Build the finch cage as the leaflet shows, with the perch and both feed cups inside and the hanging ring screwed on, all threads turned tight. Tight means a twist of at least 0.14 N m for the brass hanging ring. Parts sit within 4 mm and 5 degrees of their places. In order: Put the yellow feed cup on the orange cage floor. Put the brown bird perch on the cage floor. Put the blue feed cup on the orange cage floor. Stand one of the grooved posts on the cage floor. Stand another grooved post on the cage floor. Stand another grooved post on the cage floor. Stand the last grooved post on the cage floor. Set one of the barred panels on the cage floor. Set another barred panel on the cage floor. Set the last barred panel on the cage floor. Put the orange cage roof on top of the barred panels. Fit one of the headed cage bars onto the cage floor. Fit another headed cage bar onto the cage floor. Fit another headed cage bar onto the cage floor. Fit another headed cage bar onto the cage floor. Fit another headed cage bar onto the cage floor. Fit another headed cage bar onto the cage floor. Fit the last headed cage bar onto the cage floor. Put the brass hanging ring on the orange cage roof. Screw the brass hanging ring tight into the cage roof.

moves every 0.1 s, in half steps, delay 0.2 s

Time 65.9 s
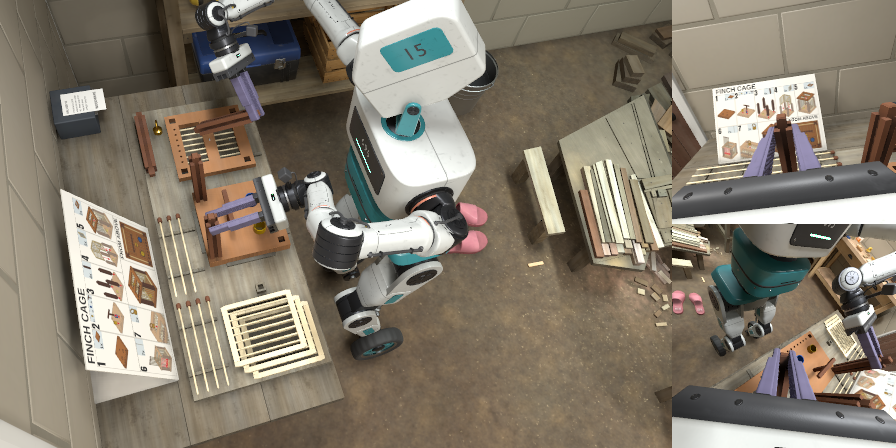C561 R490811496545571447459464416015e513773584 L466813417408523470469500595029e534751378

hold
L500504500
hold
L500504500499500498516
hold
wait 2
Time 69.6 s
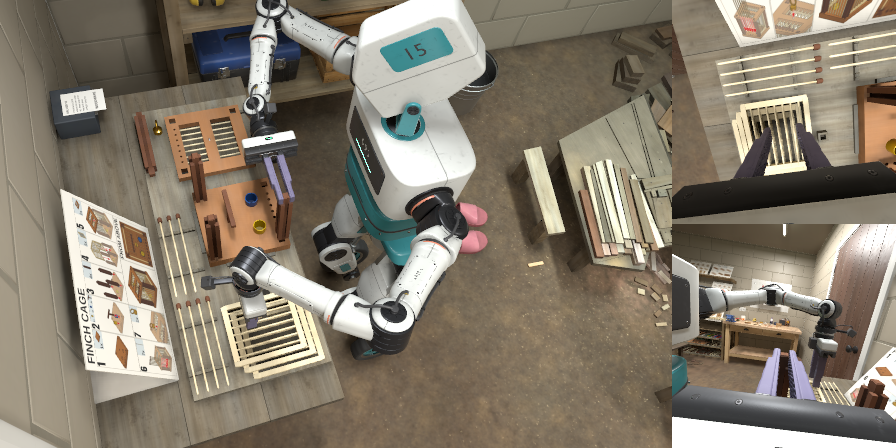C561 R511800429531500405405500469015e495789567 L492843372503600499469502595045e560764343

L499520494
L499506498
hold
hold
R500502500
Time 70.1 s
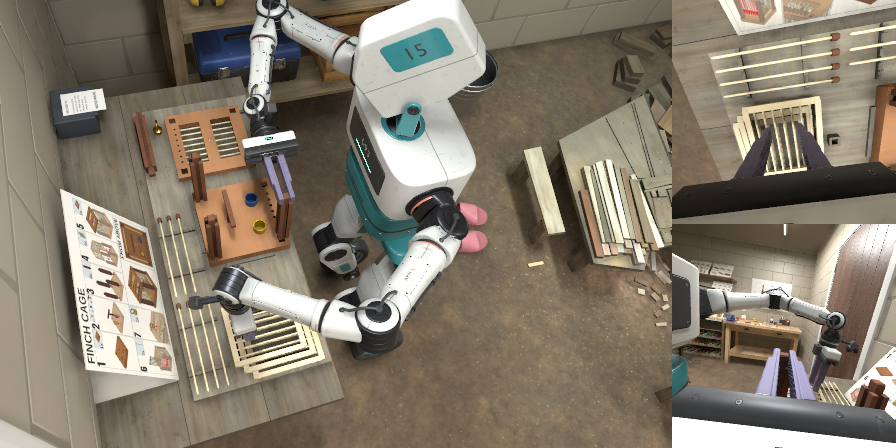C561 R511800429531501405405500469015e495789567 L492849368511599501469502595045e555769345

R499506498497500499500
R499508498
R500506500
R500506500
R500508500
R500514500
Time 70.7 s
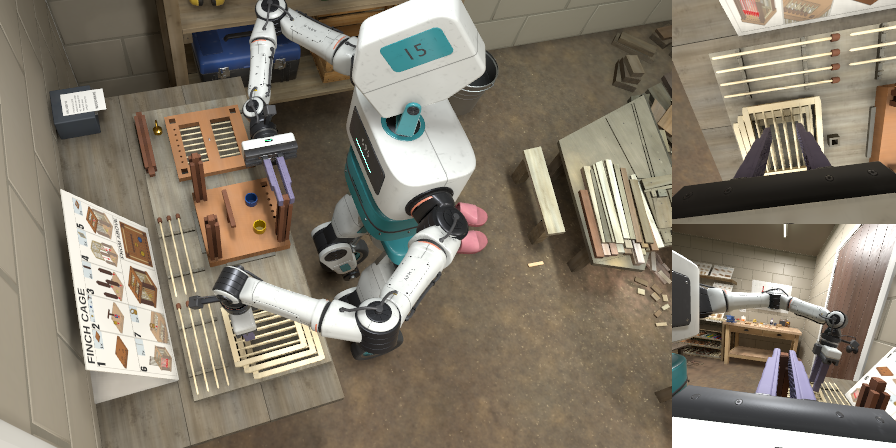C561 R511801429531499405405500469015e495791567 L492849368511599501469502595045e555769345

R500518500
R500520500
R500520500
R500514500
hold
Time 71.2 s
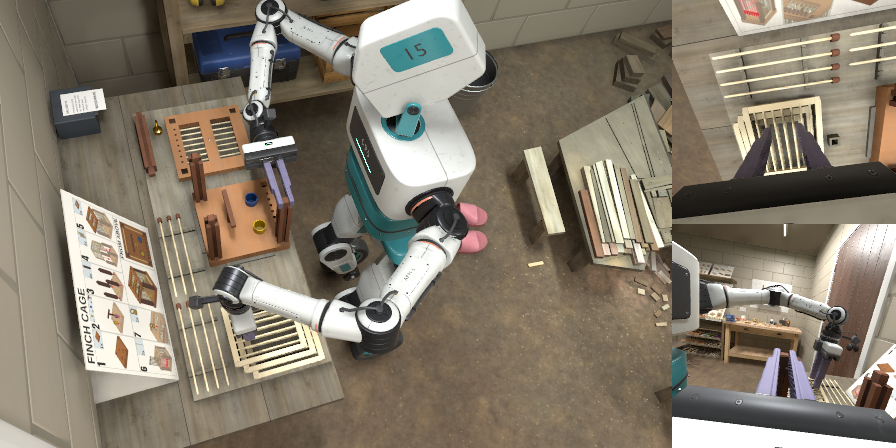C561 R511805429531499405405500469015e496793567 L492849368510599501469502595045e555769345

hold
R500504500500500500535
hold
hold
hold
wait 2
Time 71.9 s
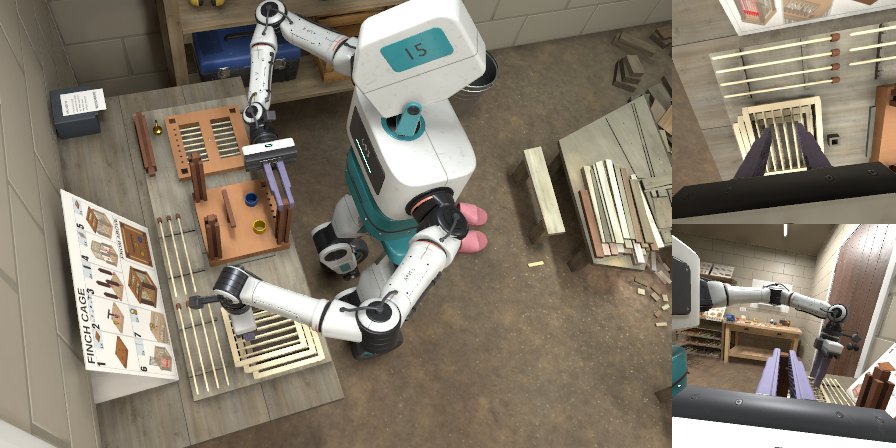C561 R511807429531499405405499469025e496794566 L492849368510599501469502595045e555769345

hold
hold
hold
hold
R493500520
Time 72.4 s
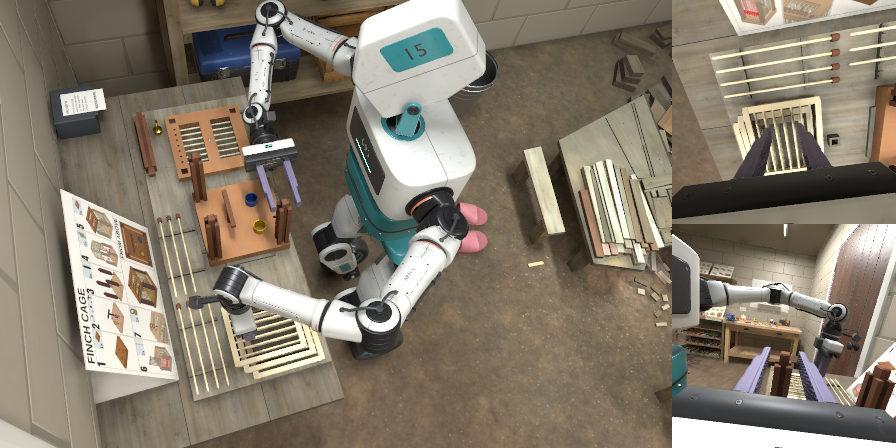C561 R511807429531499405405499469050e496795566 L492849368510599501469502595045e555769345

R486500540
R482500552503500501500
R478502557505500501500
R469512562515500503500
R459522565526500506500
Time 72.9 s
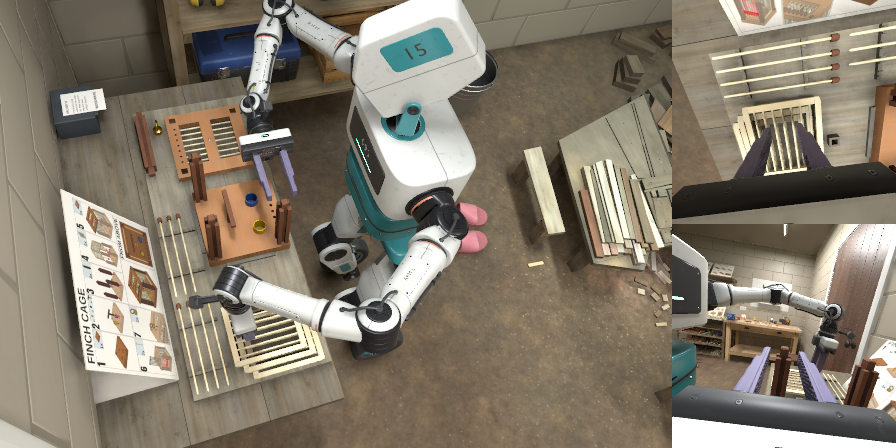C561 R508807438531501405405500469050e500792573 L492849368510599501469502595045e555769345

R452528565533500509500
R445534564536502509500
R441536562536502509500
R438538561536500509500
R436538558538500510500
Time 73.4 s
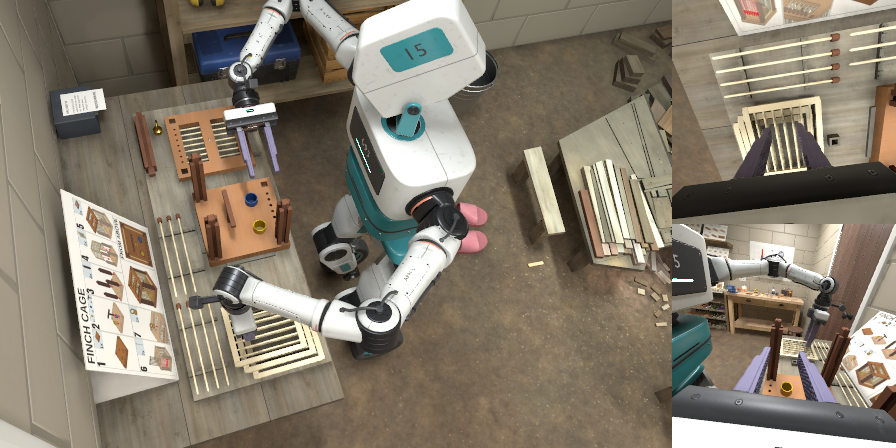C561 R495814456529528408405502470050e510782582 L492849368510599501469502595045e555769345

R432538553538500510500e487468485
R429536548537498511500e476466475
R424534544536498509500e469468467
R421534539536500509500e465468460
R419532535535500512500e464466454
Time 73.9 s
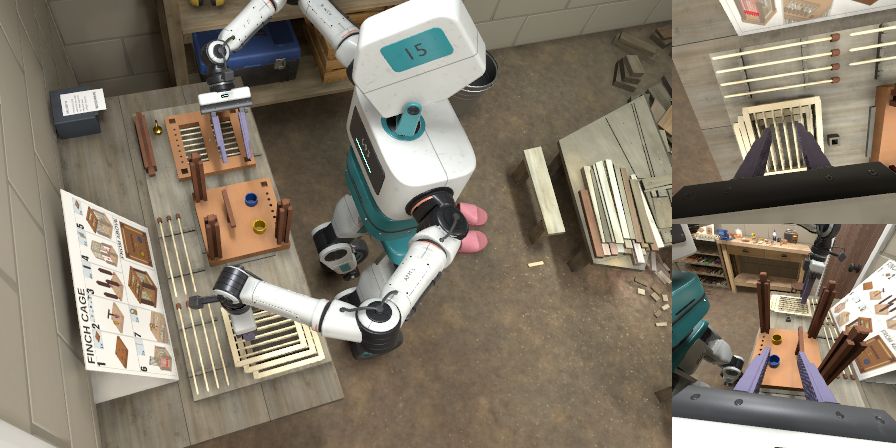C561 R477824471525560424404503471050e509775580 L492849368510599501469502595045e555769345

R417530532536498514500
R416528530535498512500
R414526527535500512500
R413526525536500514500
R414524522536498514500
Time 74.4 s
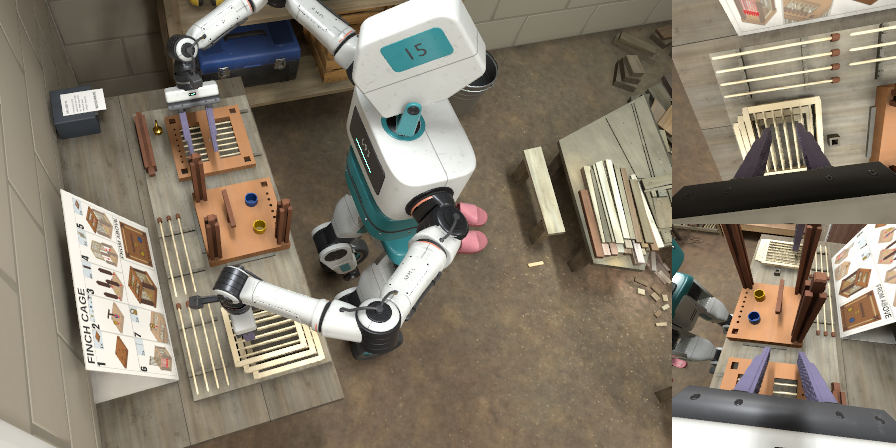C561 R454833481519583448404503471050e498766567 L492849368510599501469502595045e555769345

R413524521536498514500e462500418
R412524519534498515500
R412526519534498515500
R415528517534498515500
R423530515533498513500e478536402
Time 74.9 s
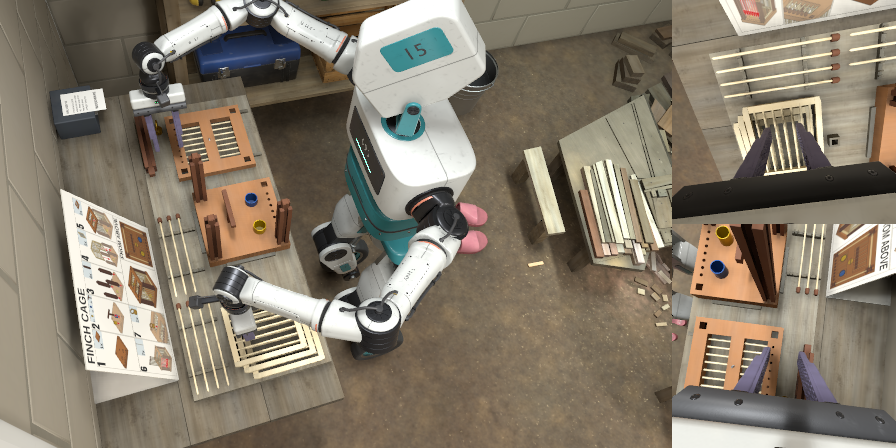C561 R430839488509597479405502470050e488764545 L492849368510599501469502595045e555769345

R448534509522498510500
R472536504513500506500
R488522503
hold
hold
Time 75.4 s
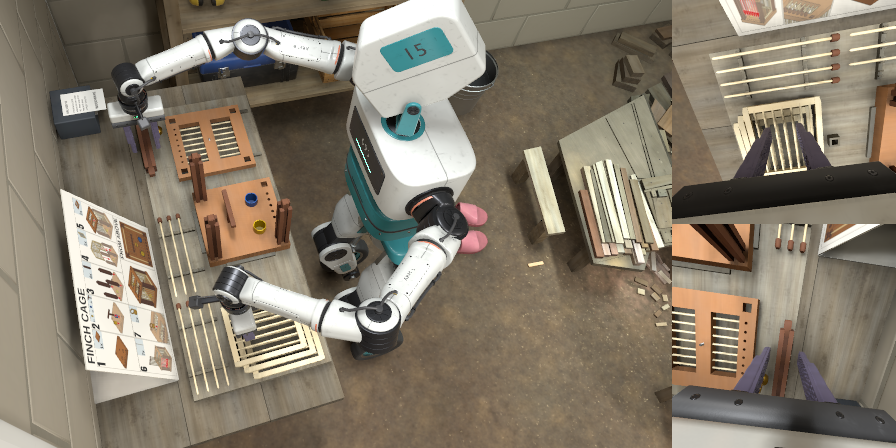C561 R415847491501600500405501470050e482771524 L492849368510599501469502595045e555768345

hold
R502520499
R502538496498498501500
R503548498
R502548499
R500542500
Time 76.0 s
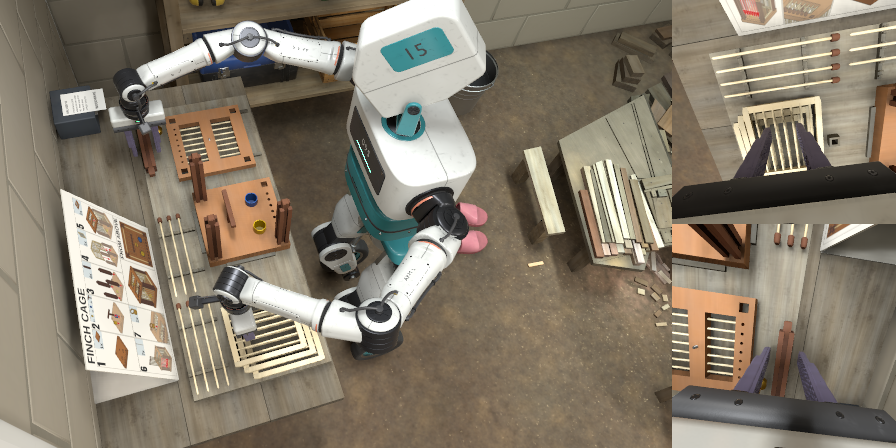C561 R415852490500600500405500469050e482774524 L492849368510599501469502595045e555769345

R499530498
R499516498
hold
hold
hold
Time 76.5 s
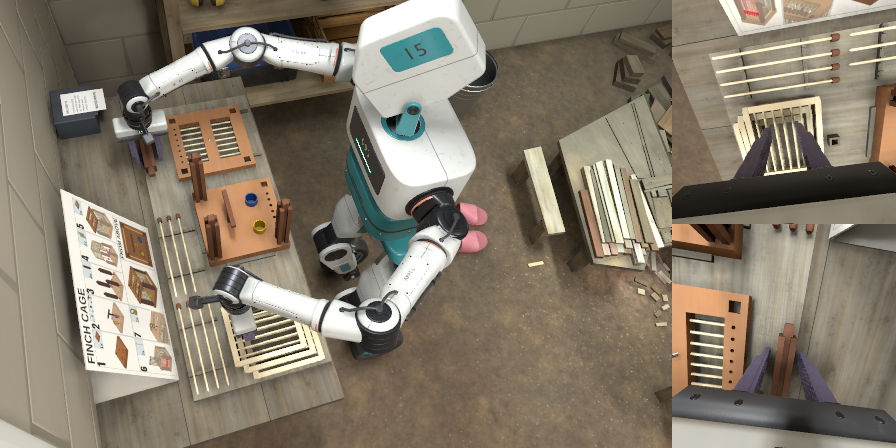C561 R415861490500600500405500469050e481778524 L492849368510599501469502595045e555769345

R500500500500500500460
R501500502500500500460
R501500502500500500460
R500500500
R499500498499500498460
R502500499499500498490
R502502499500500500490
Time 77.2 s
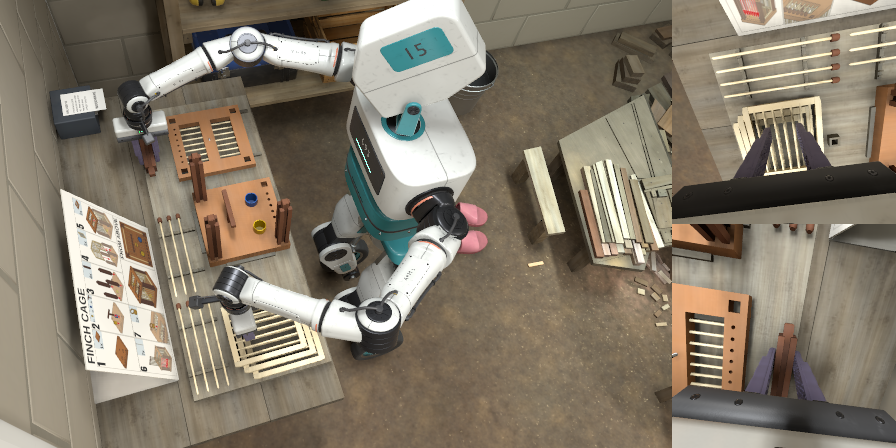C561 R415861490500600500405500469030e481778524 L492849368510599501469502595045e555769345

R500500500500500500490
hold
hold
hold
R500500500
hold
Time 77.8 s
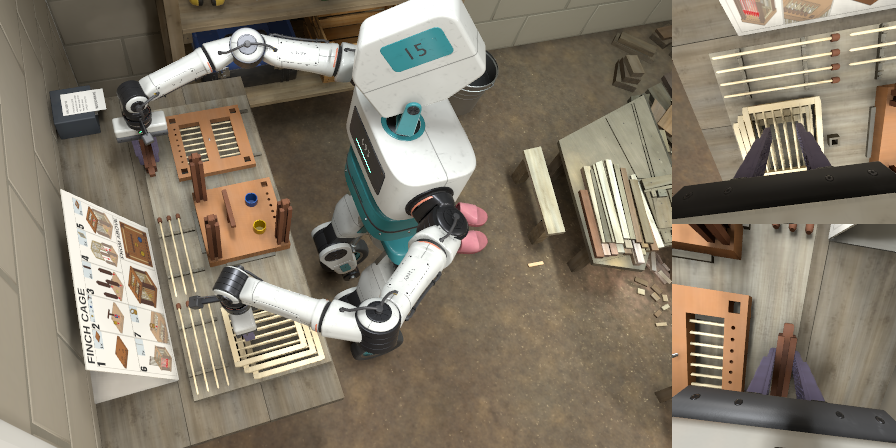C561 R416861490500600500405500469030e481779523 L492849368510599501469502595045e555769345

hold
R500480500
R500460500
R502448499
R508444498495500499500
R528438496485500495500
R550434494476502491500
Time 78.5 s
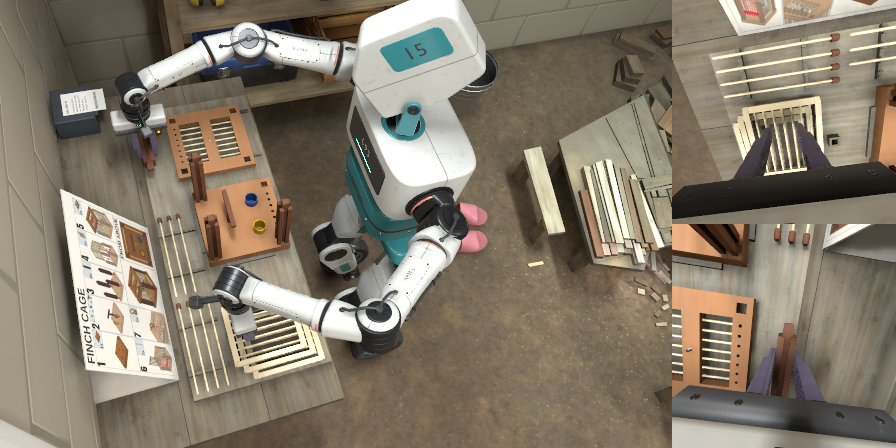C561 R416853490500600499405500469030e482775524 L492849368510599501469502595045e555769345

R568432493469502490500
R578432492465500488500
R582434490464500486500
R580440491464500486500
R580446491464500486500
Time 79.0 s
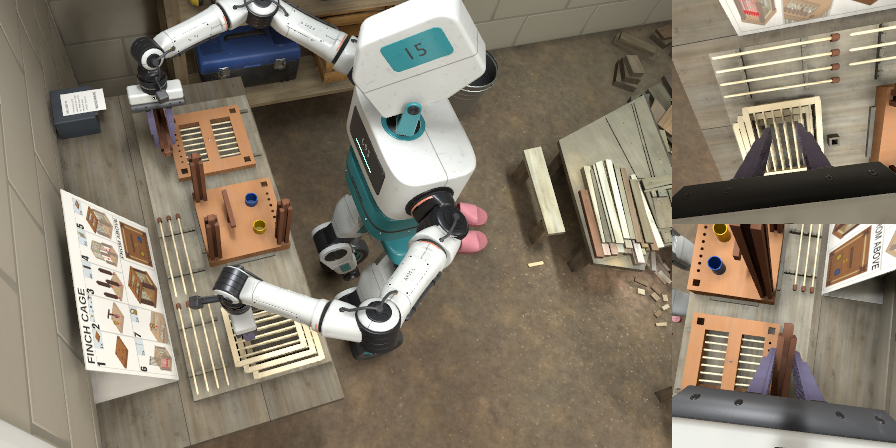C561 R432834488508596473405499470030e487765546 L492849368511599501469502595045e555769345

R579450489464500486500
R576458488462500487500e543518570
R575464486462500487500
R573470483464498486500
R570476481464498486500
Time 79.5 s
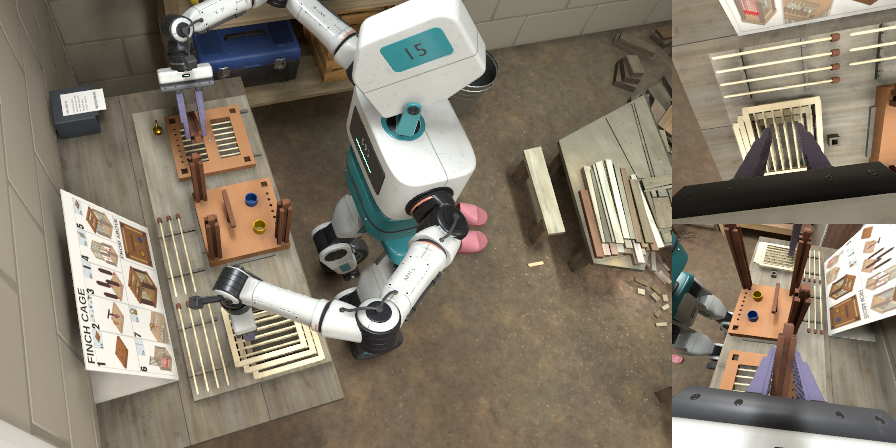C561 R453821485517580442404499471030e499768569 L492849368511599501469502595045e555769345

R567478480464500486500
R566478478463500489500
R566480478463498489500
R563482477464498486500
R560482479465500488500
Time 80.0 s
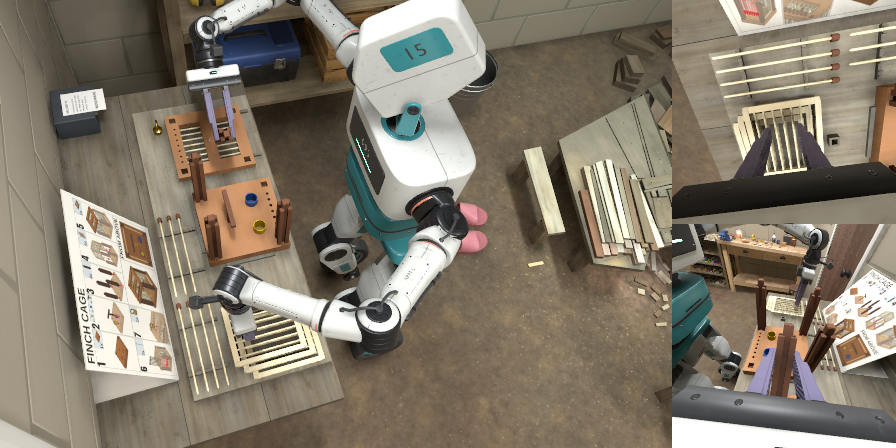C561 R473814479525553419405499470030e511777583 L492849368510599501469502595045e555769345

R560482479465500488500
R560482479463500489500
R558486480463498489500
R553494481465498488500
R544502484471498489500
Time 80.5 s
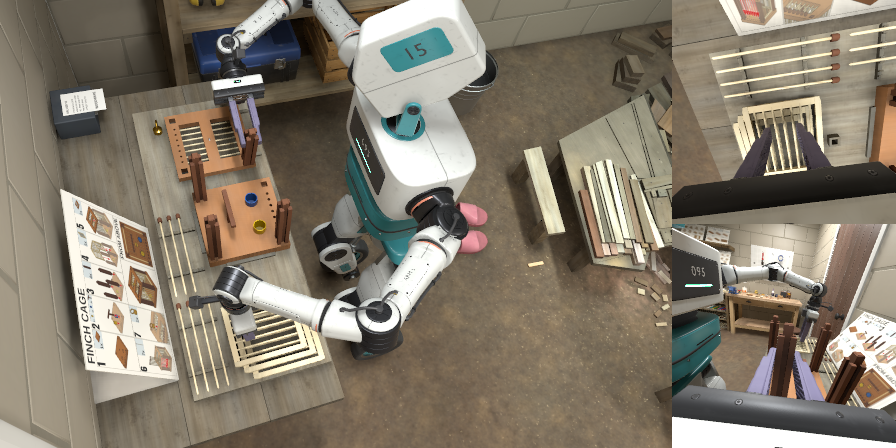C561 R489809473529520406405500470030e520784589 L492849368510599501469502595045e555769345

R526518492483500494500
R509528499
R500520500
hold
R502500499
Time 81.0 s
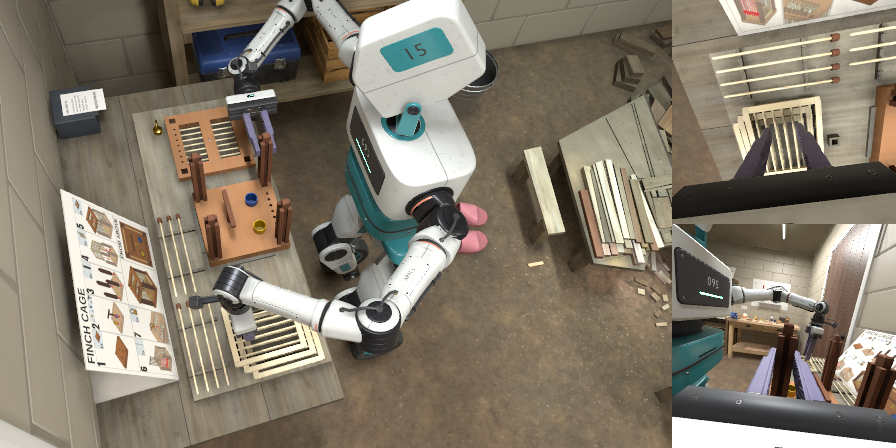C561 R497813470531500405405500469030e521787590 L492849368510599501469502595045e555769345

hold
hold
hold
R498504501497500499500
R499506503
R499508503499498498500
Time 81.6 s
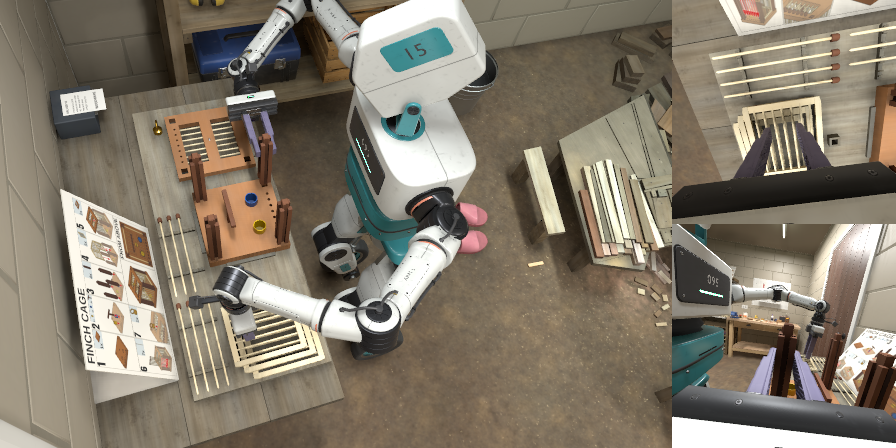C561 R497813470531501405405500469030e521787590 L492849368510599501469502595045e555769345

R501506502 L500502500
R500506500 L500516500
R500508500 L499530498
R500514500 L499534498
R500518500 L500530500
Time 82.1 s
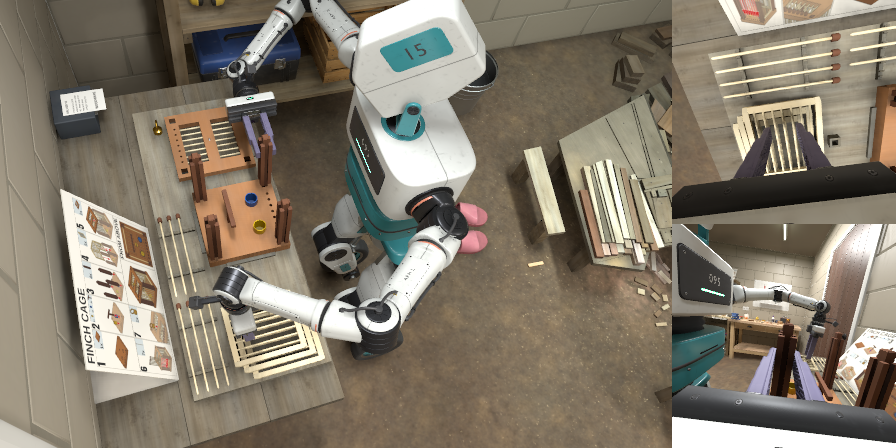C561 R497815471532500405405501468030e520788589 L492850368510599501469502595045e555769345

R500520500 L501524502
R500522500 L500518500
R500514500 L500510500
hold
hold
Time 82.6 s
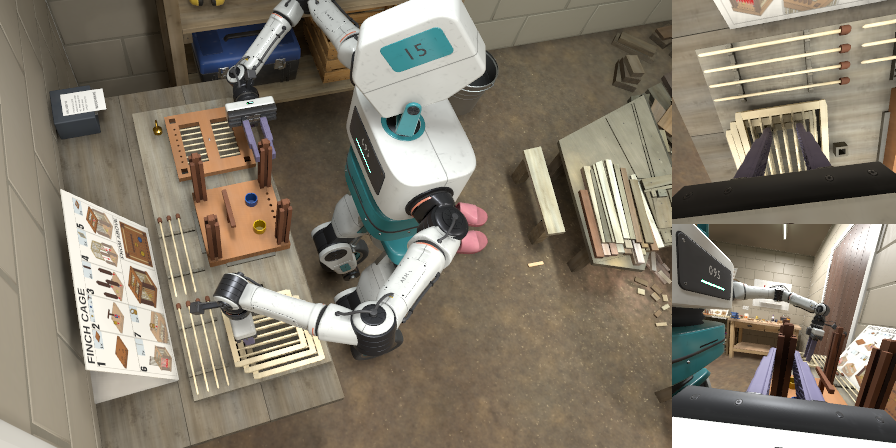C561 R497820471532499405405501468030e518789588 L492858368511599501469502595045e554773345

hold
R500504500500500500520 L499500498502500499460
L499500498502500499460
L500500500500500500460
L501500502500500500460
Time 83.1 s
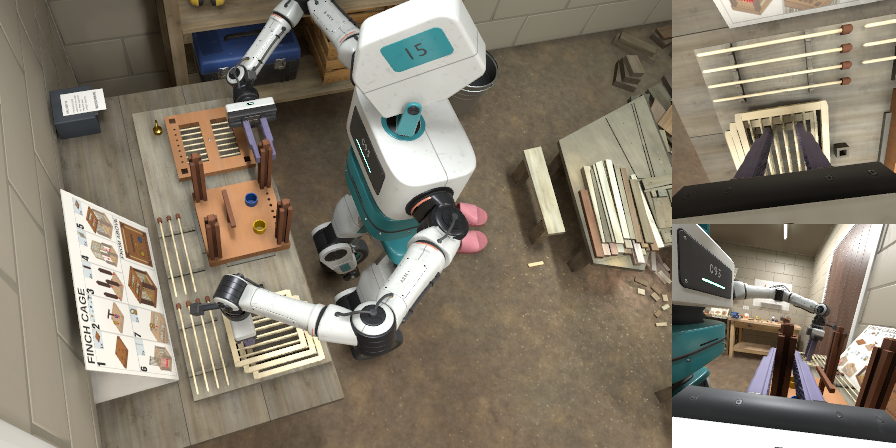C561 R497820471532499405405500468030e518789588 L492858368511599502469502595045e554773345

L500500500500500500490
L500500500500500500490
L500500500500500500490
hold
hold
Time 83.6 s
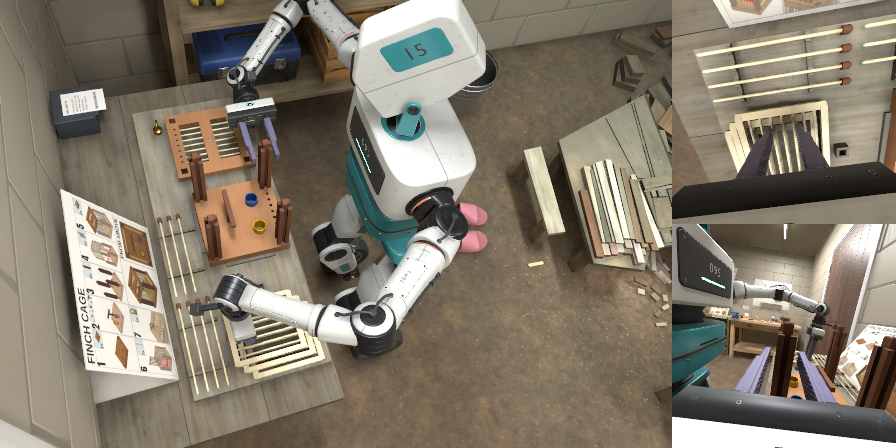C561 R497820471532499405405500468050e518789588 L492858368511599502469502595042e554773345

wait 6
R492500518 L500482500
R487500538 L498462501498500501500
R483500551503500501500 L496444509496500509500
R478502554505500501500 L493436516496500516500e524464493
R478508545517500506500 L491424524492500523500e533456493
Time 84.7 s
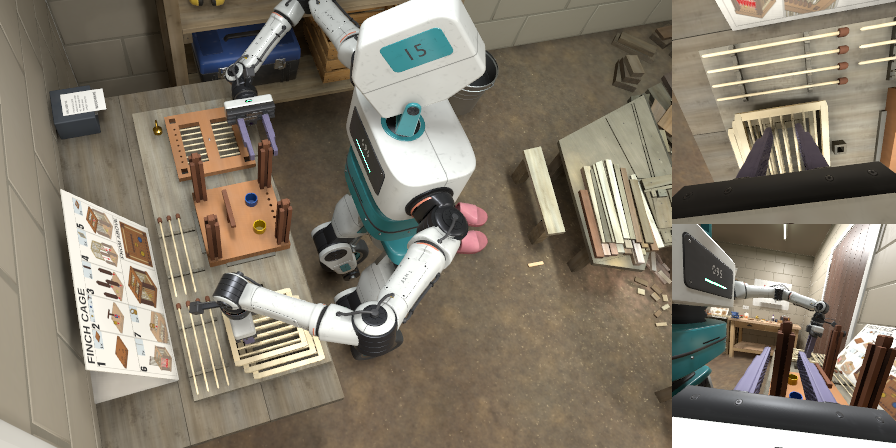C561 R496820475532499405405500468050e520789589 L492854368510599501469502595042e555771345

R475514533528500509500 L488414535490498531500e536452495
R471516526532500511500 L487408542490498534500
R469518523533498513500 L486408543490500534500
R468520521535498512500 L483410542490500534500
R467522519535500512500 L484410544490498534500
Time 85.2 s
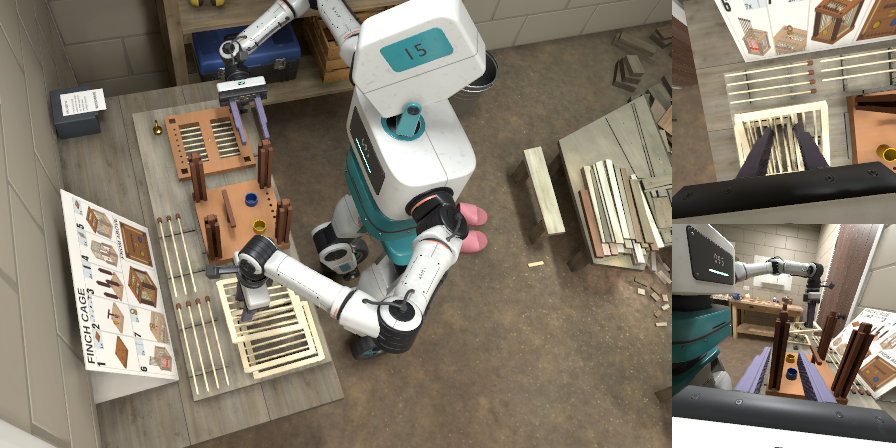C561 R489823486531519407405500469050e525787592 L489833376485599493467502595042e564760343

R469522518533500513500 L485412546490498534500
R472520519532500511500 L483414547490500534500e508458518
R472520519534500510500 L480418549490500534500e502456524
R472520519535500512500 L477422552490500534500e495456531
R471520517535500512500e479480487 L474428554490500534500e487458538
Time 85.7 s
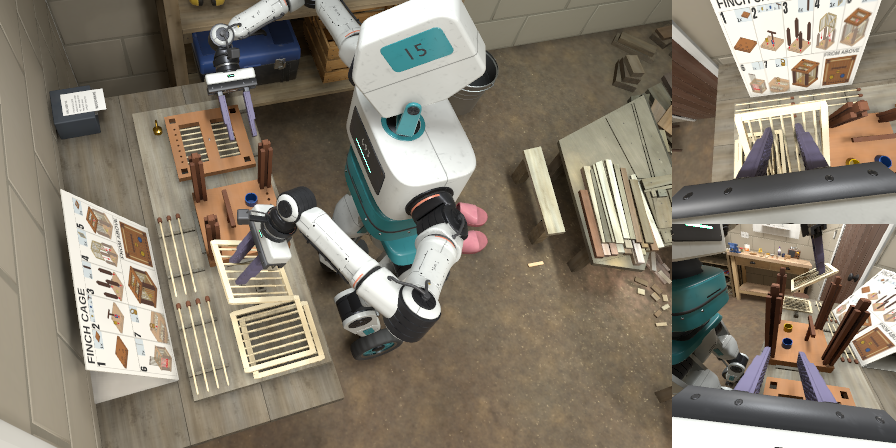C561 R480829492527551419405500468050e522785591 L485808388454587483466501594042e568749346

R471518517535500512500 L471430558488500535500
R467516519535500512500 L469436562488500535500
R468518521535500512500 L467440563488502535500
R467516519533500513500 L466444566488502535500
R467516519532500511500 L466446566488502535500
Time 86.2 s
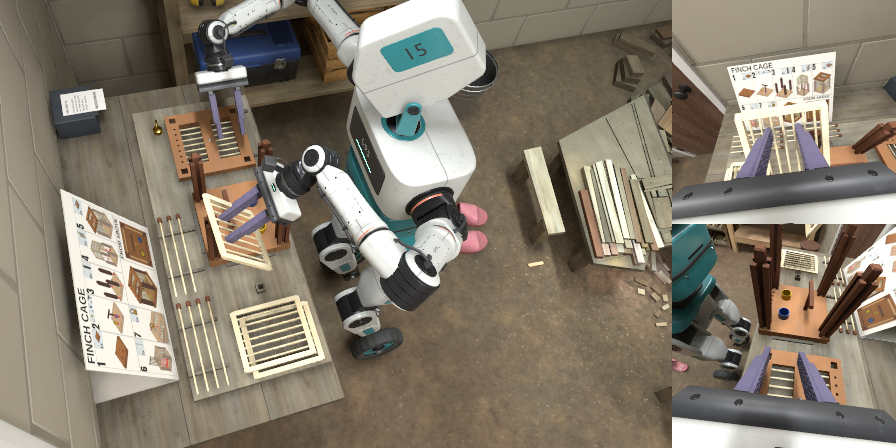C561 R472834497520578440405500468050e515780586 L477788404429565474466500594042e564737357

R468516521534500510500 L466450568488502535500
R467516519535500512500 L464454569488502535500e467474579
R467518519535500512500 L465458567488502535500
R468518521535502512500 L466462568487502533500
R472520519534502510500e472472463 L469474566489502532500
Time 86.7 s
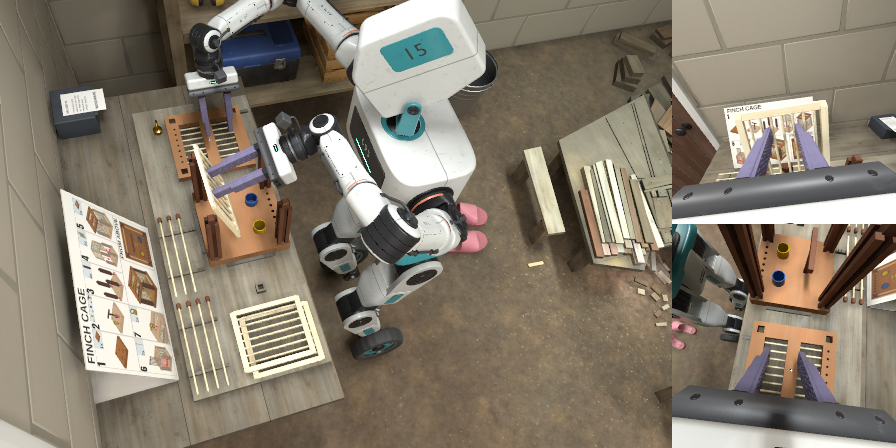C561 R463838502510594468405500468050e507775579 L468773422412535469467500594042e554729376

R475522517531500510500e473474462 L474488559491502528500
R484524512524498509500e480490473 L485510534494502517500
R492526507515500505500 L494524510
R497516502 L500520500
hold
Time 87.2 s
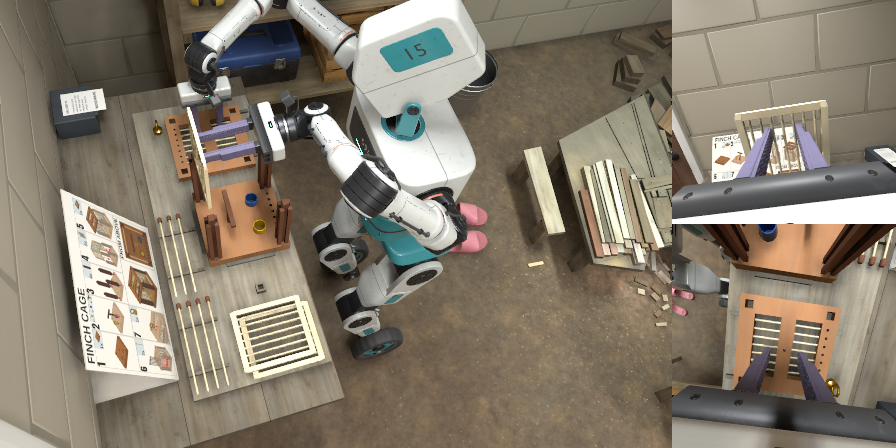C561 R456844507501600497405500469050e499770570 L461769438406508468468500595042e545729396

hold
R502500499
hold
hold
hold
